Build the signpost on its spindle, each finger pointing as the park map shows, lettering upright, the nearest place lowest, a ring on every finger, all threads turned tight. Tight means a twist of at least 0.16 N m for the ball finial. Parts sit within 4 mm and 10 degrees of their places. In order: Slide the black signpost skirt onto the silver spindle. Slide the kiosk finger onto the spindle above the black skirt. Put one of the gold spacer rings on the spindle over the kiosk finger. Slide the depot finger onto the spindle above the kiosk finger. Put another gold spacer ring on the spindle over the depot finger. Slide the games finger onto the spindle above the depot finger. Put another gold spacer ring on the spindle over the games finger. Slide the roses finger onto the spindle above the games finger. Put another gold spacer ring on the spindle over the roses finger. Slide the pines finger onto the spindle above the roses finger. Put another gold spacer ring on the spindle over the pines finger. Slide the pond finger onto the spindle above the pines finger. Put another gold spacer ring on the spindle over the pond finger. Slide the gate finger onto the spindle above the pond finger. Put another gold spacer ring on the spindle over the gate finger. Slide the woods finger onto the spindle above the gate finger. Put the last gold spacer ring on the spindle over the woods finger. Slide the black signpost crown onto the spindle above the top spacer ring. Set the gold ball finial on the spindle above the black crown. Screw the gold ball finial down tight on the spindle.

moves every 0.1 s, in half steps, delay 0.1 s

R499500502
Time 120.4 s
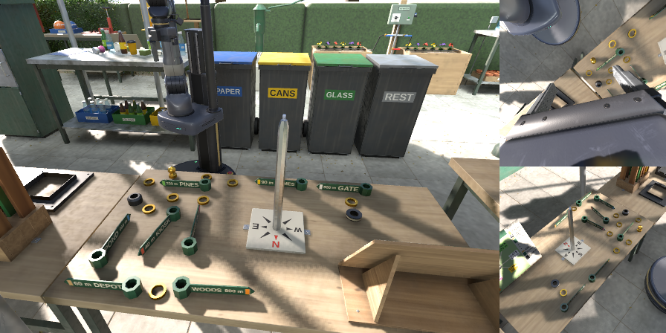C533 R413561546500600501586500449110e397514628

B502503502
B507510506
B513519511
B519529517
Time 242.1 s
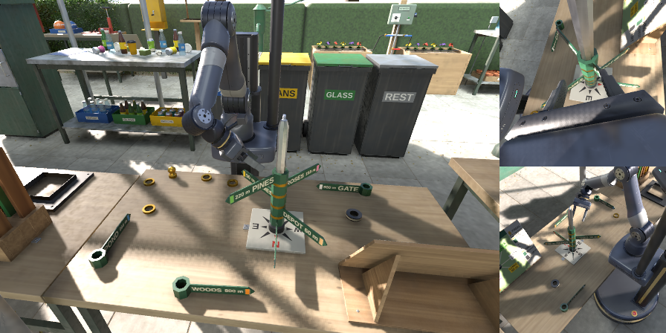C533 R502616433571569512526490404065e474516486

R435574591501488510500
R437580595502482511500
R439582599505476511500
R442580601506472509500
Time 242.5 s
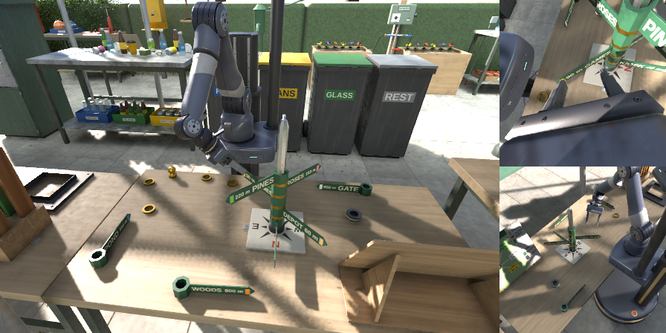C533 R489633454564573522538494408065e467518484

R444582602508466506500
R449582605509460504500
R458584607509456501500
R469584604509452497500
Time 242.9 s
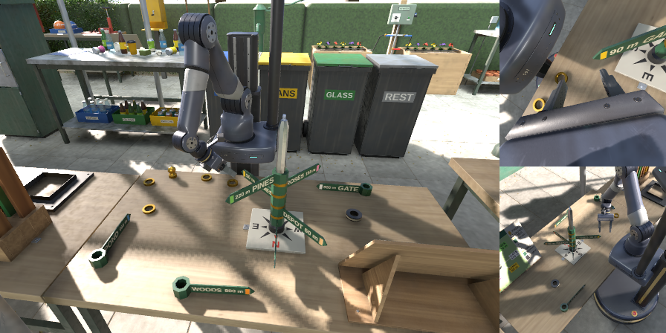C533 R478650476554573542562499422065e458527476

R484580600512450493500
R497568584513456492500
R504550563512466493500
R504528537507480497500
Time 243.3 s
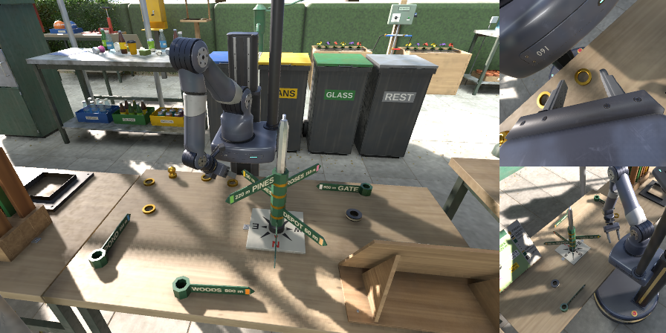C533 R476665495542565564583500445065e454542463

R502512518503490499500
R501504506
hold
hold
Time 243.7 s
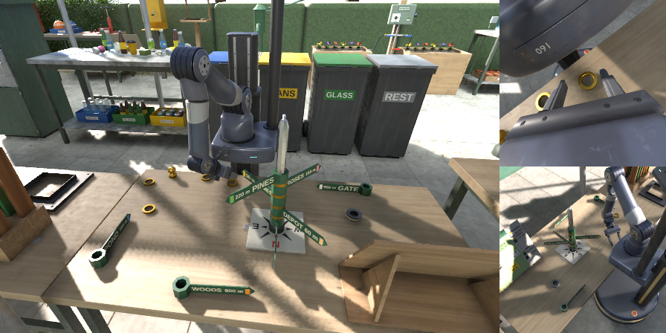C533 R477667497539564566586501449065e455544461

hold
hold
hold
R501500498
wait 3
R511506517498500499500
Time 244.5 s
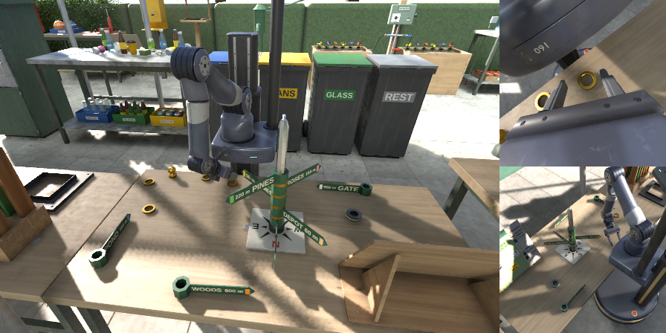C533 R477667496539564566586501449065e455544461

R519516529
R518542527
R511564517
R504558508
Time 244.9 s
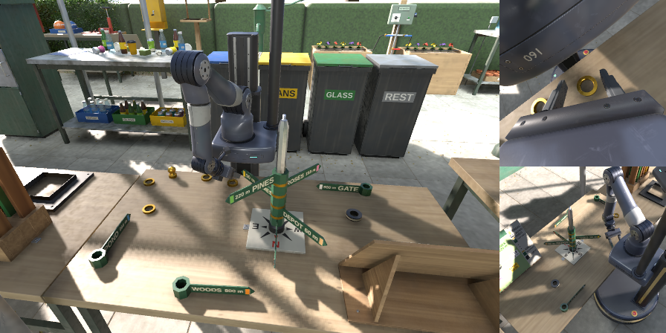C533 R480673501539564566586500449065e454553456

R501540503
R501520503
hold
hold
